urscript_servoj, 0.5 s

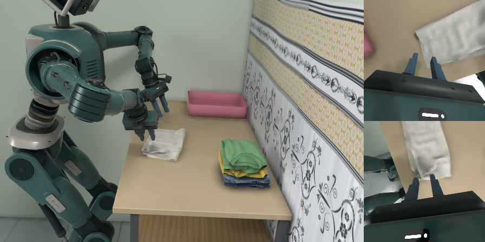R joints 95 66 -116 142 -117 43 3, 328 -125 84, 25 49 -84, 96 -21 17, 29. L joints 93 44 -106 134 57 -77 -128, 387 129 86, 40 -4 -92, -64 -73 -24, 33. Torso joints 340. Base. Camera 341 -1385 646, 8 93 -37, 100 -6 6
servoj([1.6648, 1.1473, -2.0266, 2.4697, -2.0411, 0.7566, 0.0509]) # right
rq_move(187) # right
servoj([1.6171, 0.7719, -1.8541, 2.3341, 1.0016, -1.3408, -2.2426]) # left
rq_move(178) # left
set_torso([0.340])
set_base([0.000, 0.000, 0.0000])

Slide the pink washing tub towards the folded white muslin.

servoj([1.7338, 1.1067, -1.9590, 2.4508, -1.8773, 0.8898, 0.2005]) # right
servoj([1.6713, 0.7339, -1.7565, 2.0682, 1.2289, -1.3340, -2.3529]) # left
rq_move(174) # left
set_base([0.000, 0.000, -0.0001])
